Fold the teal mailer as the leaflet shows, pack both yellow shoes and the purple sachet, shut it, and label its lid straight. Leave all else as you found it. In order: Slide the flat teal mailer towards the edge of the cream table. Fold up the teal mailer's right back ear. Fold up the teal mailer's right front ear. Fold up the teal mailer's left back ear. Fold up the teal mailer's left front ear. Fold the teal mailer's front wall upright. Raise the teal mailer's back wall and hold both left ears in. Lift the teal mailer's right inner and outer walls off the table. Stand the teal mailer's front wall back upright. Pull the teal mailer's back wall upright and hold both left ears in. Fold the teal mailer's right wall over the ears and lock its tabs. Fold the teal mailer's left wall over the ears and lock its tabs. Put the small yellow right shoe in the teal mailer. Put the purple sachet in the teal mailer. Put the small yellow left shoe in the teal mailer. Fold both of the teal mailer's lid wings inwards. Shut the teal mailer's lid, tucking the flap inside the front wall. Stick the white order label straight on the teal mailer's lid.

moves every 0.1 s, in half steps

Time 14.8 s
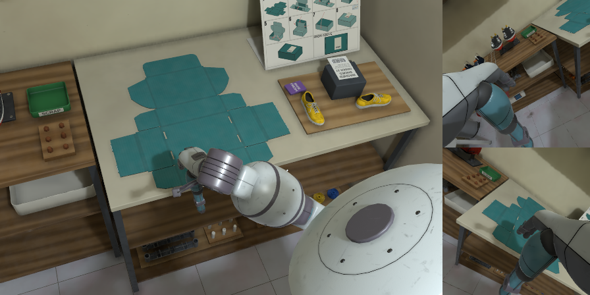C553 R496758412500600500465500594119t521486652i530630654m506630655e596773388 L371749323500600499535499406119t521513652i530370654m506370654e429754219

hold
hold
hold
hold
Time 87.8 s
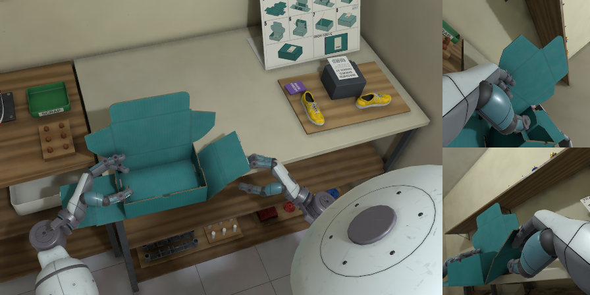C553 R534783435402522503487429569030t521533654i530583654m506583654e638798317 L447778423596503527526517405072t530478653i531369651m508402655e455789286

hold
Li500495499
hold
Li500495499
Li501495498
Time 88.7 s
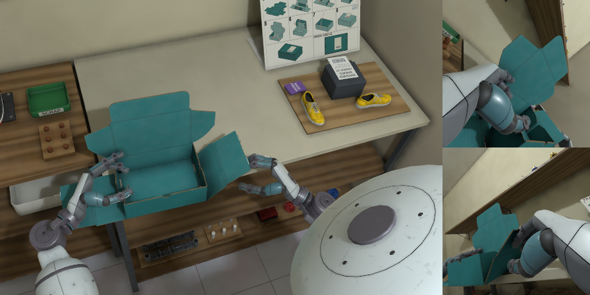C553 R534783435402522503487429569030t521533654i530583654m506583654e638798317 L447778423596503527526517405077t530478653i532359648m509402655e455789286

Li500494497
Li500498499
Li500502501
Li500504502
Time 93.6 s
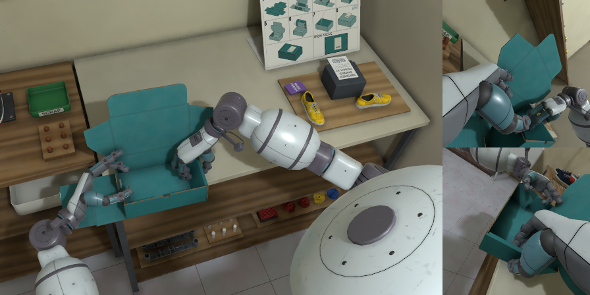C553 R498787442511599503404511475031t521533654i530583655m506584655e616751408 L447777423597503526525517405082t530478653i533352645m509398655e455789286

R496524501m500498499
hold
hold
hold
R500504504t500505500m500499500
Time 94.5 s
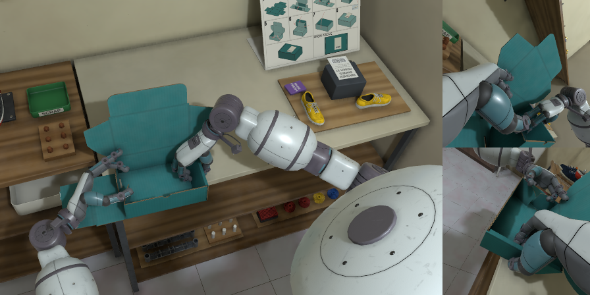C553 R498789442512599504404513474026t522537654i530583655m506584655e616751408 L447777423596503526525517405082t530478653i533352645m509398655e455789286

R504502505497500510500t503534486i499475491m500485494
R504502505496500512500t503532487i499477492
R504500505495500515500t503530488
R501500502494500517500t503527489i500486495m501494498
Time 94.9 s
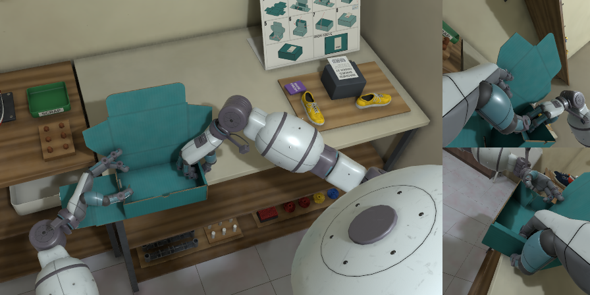C553 R500790443505600502404505474005t522547650i529571651m506573651e621754406 L447777423596503526526517405083t530478653i533352645m509398655e455789286

R501500502494500517500i500487496m501496500
R501500502494500517500t503525490i500486495m500495499
R501500502495500515500t503525490i500484494m500493498
R501502502497500510500t503526489i500482493m500491497
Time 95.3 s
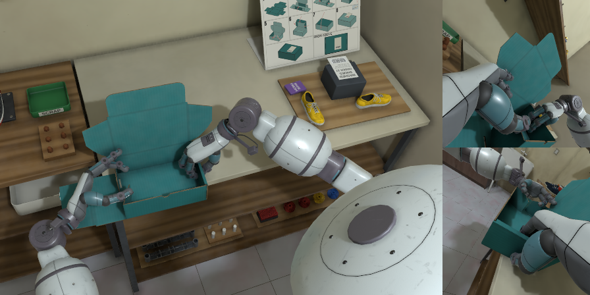C553 R501789443492600498404491474004t522549650i529572653m506574652e625757402 L447777423596503526526517405083t530478653i533352645m509398655e455789286

R498502501
hold
hold
hold
R499502503496500512500t501513495i500490496m500495498
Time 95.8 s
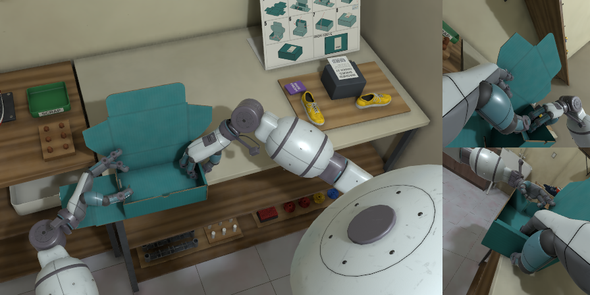C553 R501789443490599498404490474004t522549651i530572653m506574653e626758402 L447777423596503526525517405083t530478653i533352645m509398655e455789286

R501502502493500525500t500500499i500499500m500499500
R503504503490500530500t500499500i500501500m500501500
R503504503491500532500i500501500
R504504505490500534500t500501500i500501500m500501500
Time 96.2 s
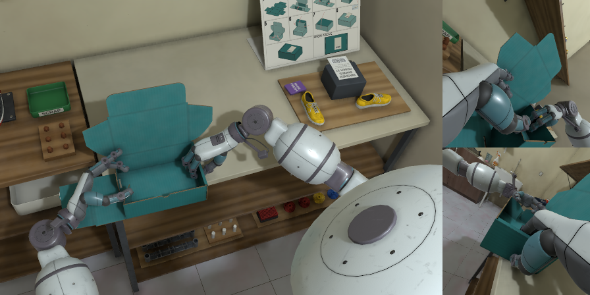C553 R501789443470595492408469475009t522545651i530573653m506575653e630764395 L447777423596503526525517405083t530478653i533352645m509398655e455789286

R504502505490500534500
R504500505491500536500
R506502504491500536500m500500499
R504506505491500532500t501505498
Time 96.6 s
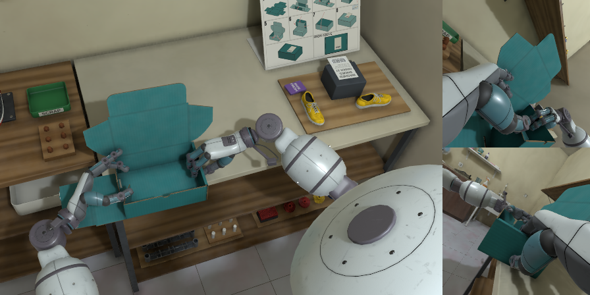C553 R501788443446583486420445478014t521542652i530578654m506575653e631772386 L447777423596503526525517405083t530478653i533352645m509398655e455789286

R504508505493500525500t501507497i499496498
R504516505494500517500t502509497i499492497
R503522503494500513500t501500500i499496499m500503501
R503528503496498510500t502507499i500488498m500499500
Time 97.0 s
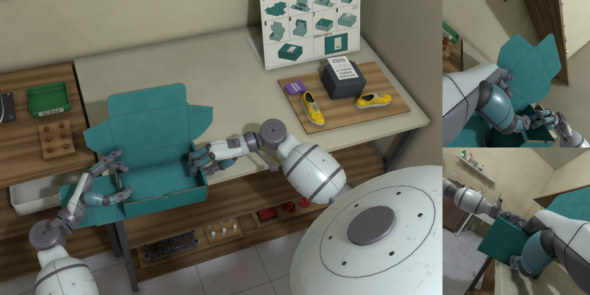C553 R501789443438577484426436480018t521543651i530586654m506577653e629776382 L447777423596503526525517405083t530478653i533352645m509398655e455789287

R501534504496498510500t503517496i499478495m500494499e492514486
R501540504496498510500t504530489i499470491m501490496
R501546504496498510500
R501546502i499470492
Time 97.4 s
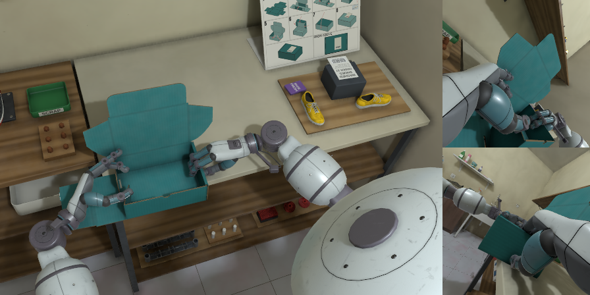C553 R501789443436576485427435480016t521545650i530586653m506575653e629776382 L447777422596503526525517405082t529477653i533351645m509398655e455789286

R501546502m500492497
hold
hold
hold
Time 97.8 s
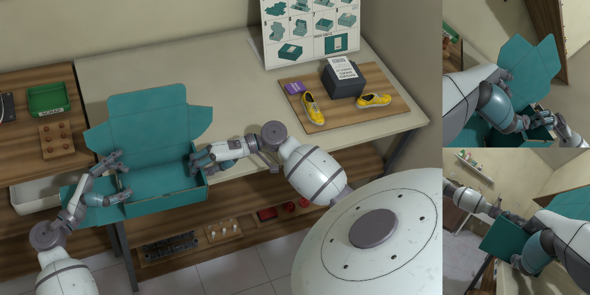C553 R501790443437576485426435481015t520546650i530587653m506576653e630776382 L447777422596503526525517405082t529477653i533351645m509398655e455789286

hold
hold
R497526503495496509500t502514496i500485498m500496499 L501514508i497522510
R497506503497496503500t500499500i500499500m500499500 L504506509t492505500i497525510
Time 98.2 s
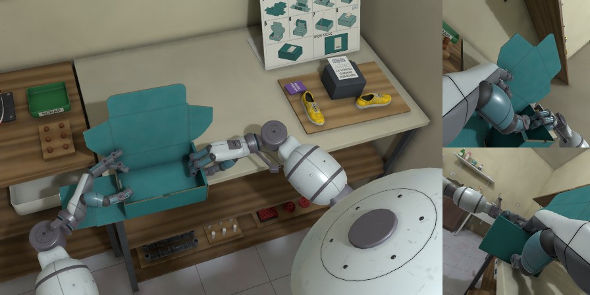C553 R501790443439577485425437481015t520546650i530586653m506576653e630776382 L447777423596503526526517405081t529478653i532355647m508398655e455789286

R494490502499496503500i500501500m500501500 L505496507i498526508
R492476501500496500500i500501500 L501484504i499515502
R489470500503496490500t500501500i500502500m500501500 L482476492i500511500
R488476496505498481500t500501500i500502500m500501500 L458474480i500510500
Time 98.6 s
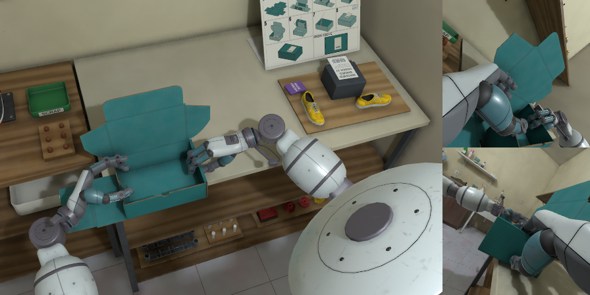C553 R500786443444581484422442478020t520543651i530588654m506577654e630773386 L446774423596502526526515404069t522482653i530384655m506402655e453789285

R487490494507500474500t500496500i500506500m500505499 L425490463i500510500
R485500495509500468500t501484501i500510500m500514499 L405508452498498501500i500510500e458476476
R485504495511498468500t501480502i500512501m500517501 L405522439495492504500i500511500
R488506496509500468500t501481502i500513501m500515501 L414532429494484507500t500495500i500502500m500502500
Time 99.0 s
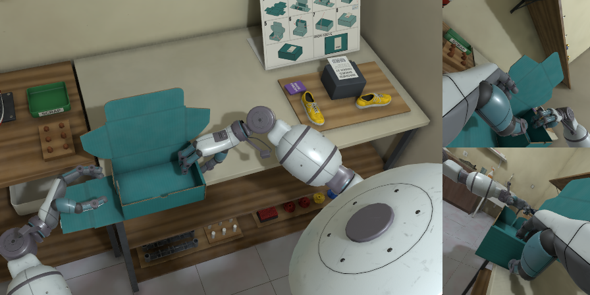C553 R498785443463592490411462475044t521530652i530598654m506590653e629765395 L428774413596504529528514405062t522482653i530397655m506402655e445784280

R489510494507500469500t500485501i500511500m500511501 L429546419491478510500t501481498i500508500m500506499
R489508494509500473500i500506500e481466533 L438550415489476511500t500501500i500502500m500499500
R491512493507500475500t500495500i500502500 L444554413489474511500i500503499
R491516493506500478500i500499500 L444556413488472513500
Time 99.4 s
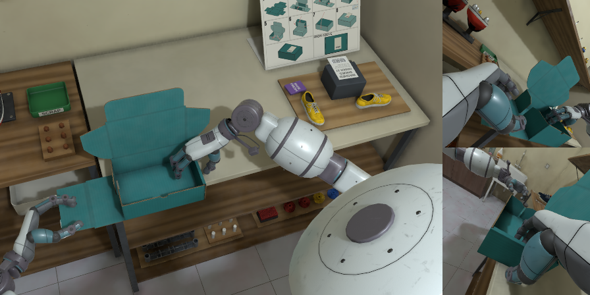C553 R496787442483599495405483473069t521516653i530608655m506601654e625758402 L413784396588514545544510411055t522478653i530402655m506403654e447784261

R488518492506500478500i500498500 L444556413488472513500m500499500
R488516492505500481500i500497500 L446550418490474513500
R493518492504500483500i500497500 L467534449494484507500i500500501
R495522493505500485500i500497500
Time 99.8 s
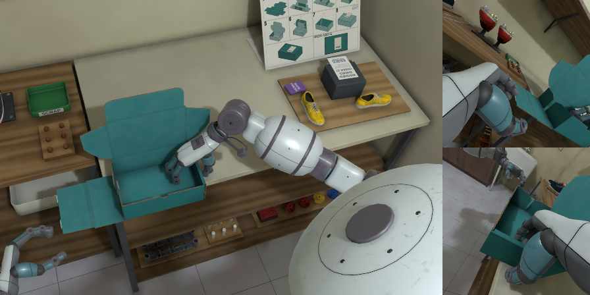C553 R495791440498600499404498473068t521515653i530605654m506601654e620755405 L402794380577525559559508419060t521482653i530402654m505402654e452784245

R495522498504500488500i500497500
R498522501503500490500i500497500
Ri499497500
R504520500m500502500
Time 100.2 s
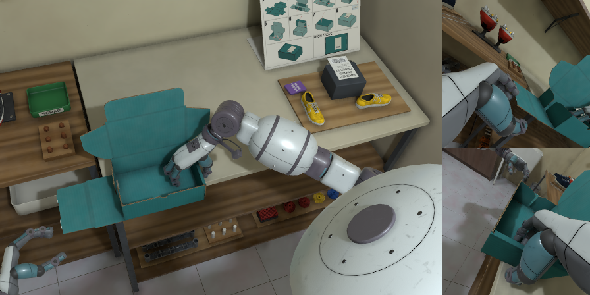C553 R494792440503600501404503473067t521515653i530603654m506600654e617754406 L402794380577525559558509419060t521482653i530402655m505402654e452784245

hold
Ri500497501m500502501 L499502503
hold
Rm500502501
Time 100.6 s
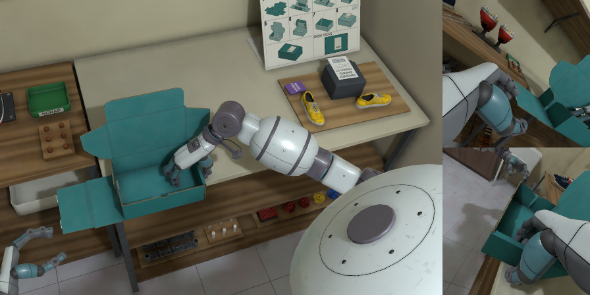C553 R494792440502600501404502473067t521515653i530603654m506601654e617754406 L402794380577525558558508419060t521482653i530402655m505402654e452784245

Ri500497501
Ri500496500 L500500500
hold
hold
hold
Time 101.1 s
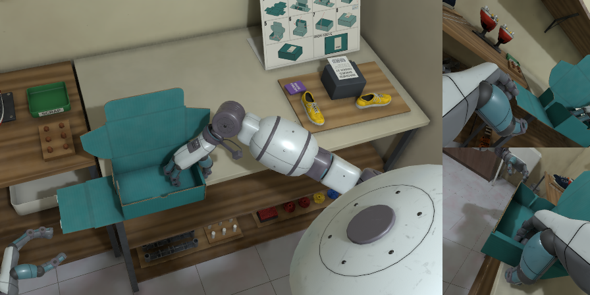C553 R494792440502600501404502473066t521515653i530602655m506601654e618754406 L402794380577525558558508419060t521482653i530402655m505402654e452784245

L495532504500506500500t500497500i500504500m500504500
Rm500503500 L494560507501512497500t500493500i500508500m500507500
L501562513503512497500t500490500i500510500m500510500
Ri500496501m500503501 L511546517501510497500t500489500i500511500m500510500
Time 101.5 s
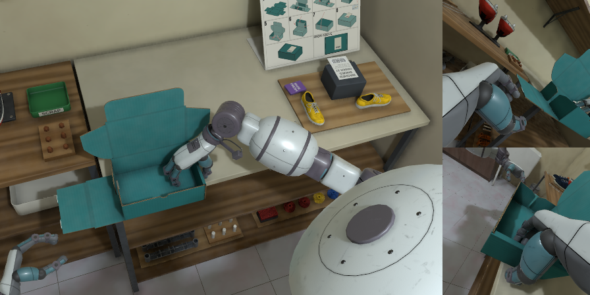C553 R494792440502600501404502473067t521515653i530602654m506602654e618754406 L402804381582522553553509415043t522474653i530411655m506410654e451785252

Ri500496501m500502501 L528524521t500491500i500506500m500505500
L540504525t500498500i500504500m500505500
L540492525501500502500t500498500e513508495
Rm500501500 L531480524503502503500t500496499i500506499m500503499e509504496
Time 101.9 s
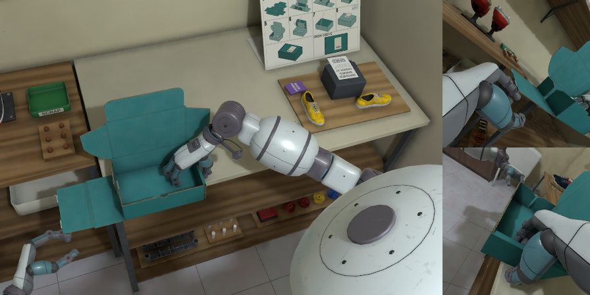C553 R494792440502600501404502473067t521515653i530602655m506602655e618754406 L410804386583522552551510414032t522469653i530416655m506416654e453787254

L519464520509502505500t500501500i500501500m500501500e504504505
L509450518514502509500t500499500i500501500
Ri500496499m500500501 L509446518523504515500i500497500
L513450523531504518500
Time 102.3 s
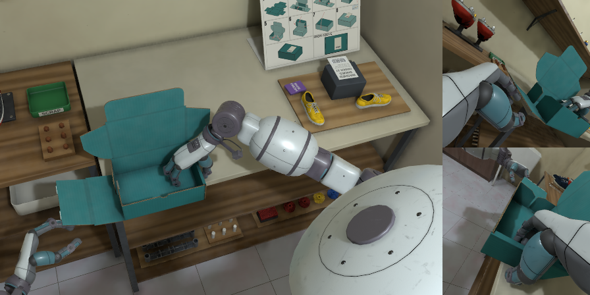C553 R494792440502600501404502473067t521515653i530601655m506602655e617754406 L413794390582523553547526416030t522467653i530418655m506417654e455788256

Rm500499500 L518458529543502526500
Ri500496500 L523464536549500532500i500498500
L527468541553500535500
L528472543555500536500
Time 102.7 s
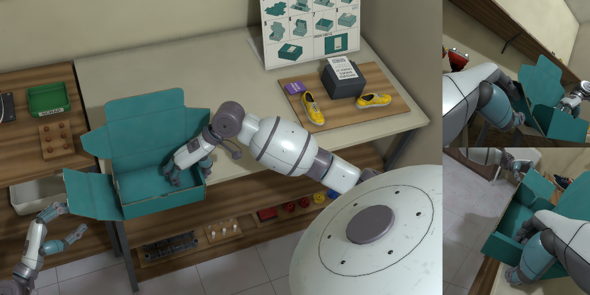C553 R494792440502600501404502473066t521515653i530600654m506602654e617755406 L417786397576521561536565433030t522467653i530417654m506417654e463793270

Ri500497501 L529476545555496536500
Rm500499501 L532480548553494537500
L532484548551496536500
Ri500498500 L527484547545504536500
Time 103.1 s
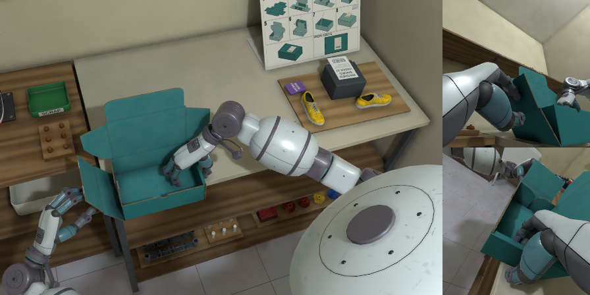C553 R494792440502600501404502473066t521515653i530600655m506602655e617754406 L424781407569514571516593466030t522467653i530417654m506417654e471795289

L520484544528520538500i501499501
Rm500498500 L514484540513534542500
L510484535501542545500
L509484533493548546500
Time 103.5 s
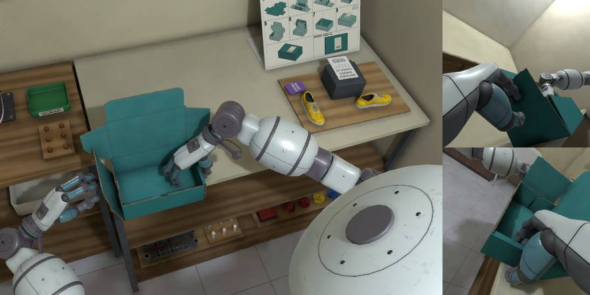C553 R494792440502600501404502473066t521515653i530600655m506602654e618754406 L427778413577527557484596476030t522467653i530416655m506417654e457787303

Ri500499500 L511480532491550547500
L511480532492546544500i499500500e408416560
L506490521494528528500e440444533
L499498507496510510500
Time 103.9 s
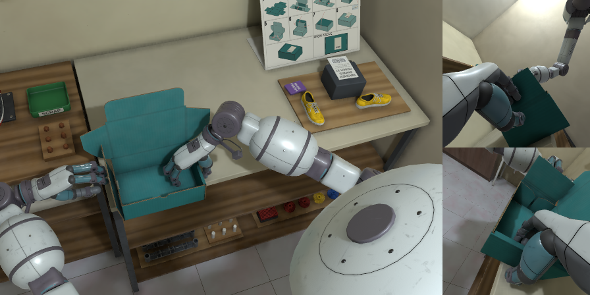C553 R494792440502600501404502473066t521515653i530600654m506602654e617754406 L429775418579553530451585482030t522467653i530417655m506417654e439771315

Rm500497500
Ri500499500
hold
Ri500500501m500497501
hold
L501502504
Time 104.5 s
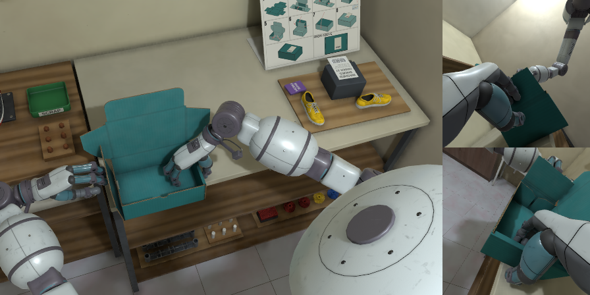C553 R494792440502600501404502473066t521515653i530600655m506602655e617754406 L429775418579553530451585481030t522467653i530417655m506417654e438771315

hold
Rm500497500
Ri500501500
hold
Rm500497500 L507500508498500505500
L521496515496500512500i501498499
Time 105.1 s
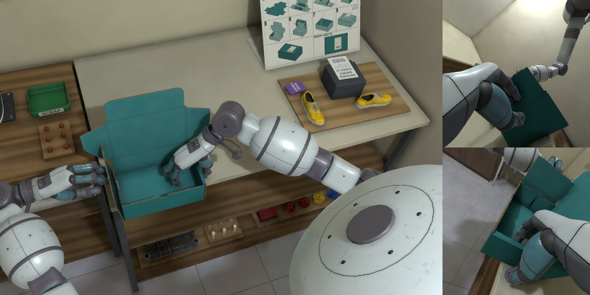C553 R494792440502600501404502473066t521515653i530600655m506601655e618754406 L430775418579554530449584481030t522467653i530417655m506417654e438771315

Ri500501500 L534496521493500520500
L543502522489500526500
Ri500502500 L543508522487500533500i500498501
L539514521485498538500
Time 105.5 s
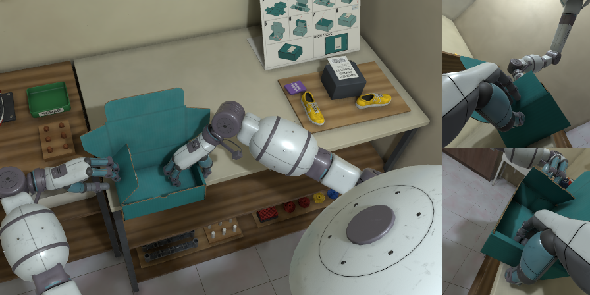C553 R494792440502600501404502473066t521515653i530600654m506601654e617754406 L437775422567570525434571476029t522467653i531418653m506417654e438771314

L533516519483498543500
L525518514481500549500i499500500
L519518510481500549500i499501500m500497501
L514520507481500549500i500502500m500498501
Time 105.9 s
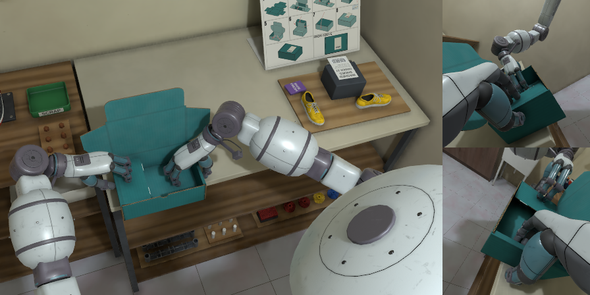C553 R494792440502600501404502473066t521515653i530601654m506602654e618754406 L442779424538591514415541468031t522467653i530415655m506417654e433768313

Ri500502500 L512524508481500550500
L512528508481500550500
L509530507482498546500
L507532506484498536500m500502500
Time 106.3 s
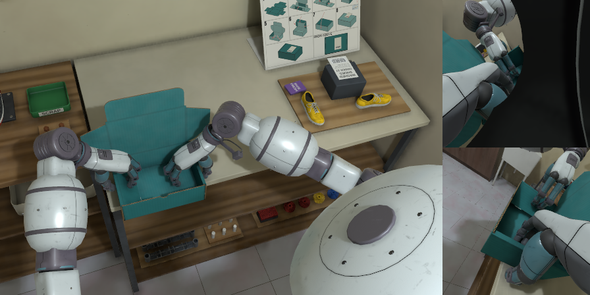C553 R494792440502600501404502473066t521515653i530601654m506602654e618754406 L443783424506600503407507465031t522467653i530416655m506415655e429763315

L504536505490500528500
Ri500502501 L504538505493500520500
Rm500496500 L501530504494500513500t499500501m501502500
L499516503
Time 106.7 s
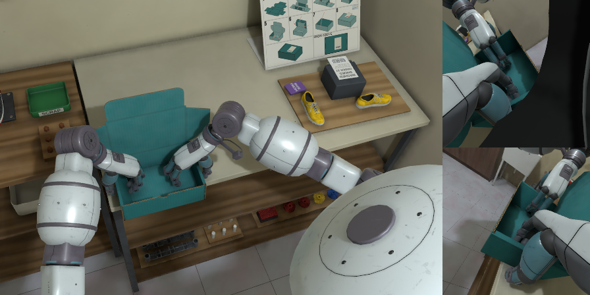C553 R494792440502600501404502473066t521515653i530601655m506601654e618754406 L443790425487599495407486465031t521468653i530417655m506416655e428762317

Li499501500
Rm500501500 Lt500499500m500501500
Rm500503500
Lt501490498i500504499m499503499
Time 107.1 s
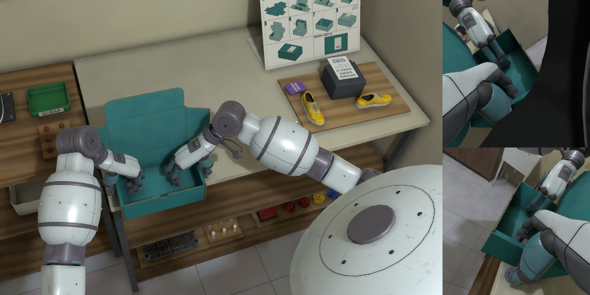C553 R494792440502600501404502473066t521515653i530602655m506599654e618754406 L443791425486599495408485465031t521468654i529417655m506417655e428762317

L496502501501500497500t502477494i500513497m500507498
Lt504466488i500521493m500511496
Ri500501500 L497500503501500497500t504464486i500522492m500513495
Ri500501500 L499500503502502495500t504465486i500521492m500513495
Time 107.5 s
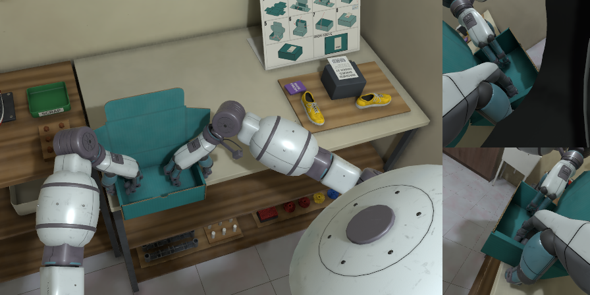C553 R494792440502600501404502473066t521515653i530601655m506601654e618754406 L442792424487599495407486465017t521460652i529424653m506422653e428762316

R503520501 L501498502503502490500
L501496502504500488500t504473489i500513496
Ri500505501m500502501 L498494501505500485500t504474489
Ri500506501 L498496501507502484500t504473489i499513495m501505498
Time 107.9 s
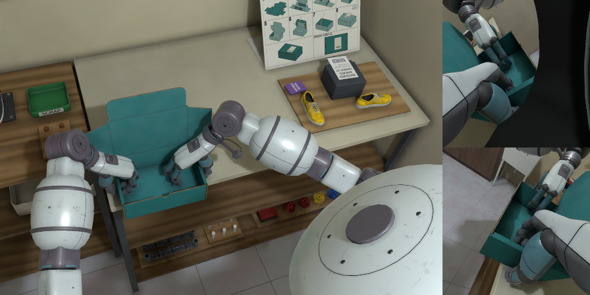C553 R494792440502600501404503473064t521515653i530598654m506600654e617754406 L441791424495600498407495465004t521453651i530430652m506428651e428763314

L496496501507502484500t504473489i499515494m501507498
Ri500506500 L496496500506500483500t504473489i499516494m500508498
Ri500507500m500502500 L496496500506500483500t504473489i500517494m500509497
L496498500504500488500t504473489i500518493m500510496
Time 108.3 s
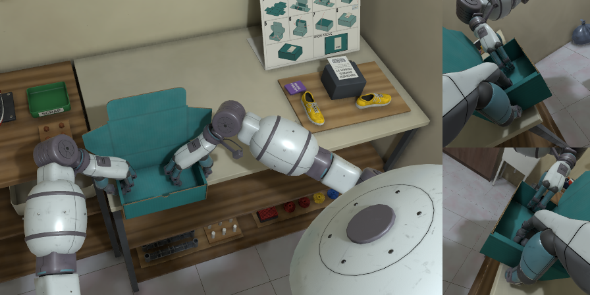C553 R494792440502600501404503473065t521515653i530599654m506601654e618754406 L441791424506600502406506465004t521452651i529429653m506427653e429764313

Ri500507501 L496498501502500495500
Ri500507501 Lt504472489i500520492m501511495
Ri500507501m500501501
hold
Ri500508501
